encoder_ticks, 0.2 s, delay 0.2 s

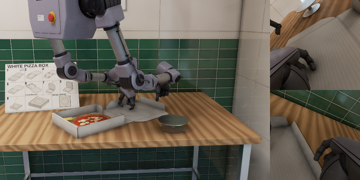R joints 15 6 76 -150 68 148, 524 -133 69, -15 10 -98, 87 49 -9, 34, tips 16 13 111, 24 79 112, 5 44 74, -11 40 66, -27 38 60. L joints 10 -6 71 -155 76 94, 432 31 6, -1 10 -99, -14 98 11, 33, tips 15 -14 111, 24 -79 111, 5 -43 74, -11 -40 66, -27 -38 60. Torso joints 567. Base. Camera -685 -1024 506, 73 64 -24, 66 -75 0
2218,2120,2911,344,2820,3733,34,16,13,111,24,79,112,5,44,74,-11,40,66,-27,38,60,2160,1974,2852,283,2917,3116,33,15,-14,111,24,-79,111,5,-43,74,-11,-40,66,-27,-38,60,567,0,0,2048

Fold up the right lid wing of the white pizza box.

2167,2174,2916,545,2918,3467,33,15,13,112,24,79,112,5,44,74,-11,40,66,-27,37,59,2149,1972,2847,259,2910,3112,38,15,-14,111,25,-89,117,5,-44,75,-11,-40,67,-27,-37,60,567,0,0,2048
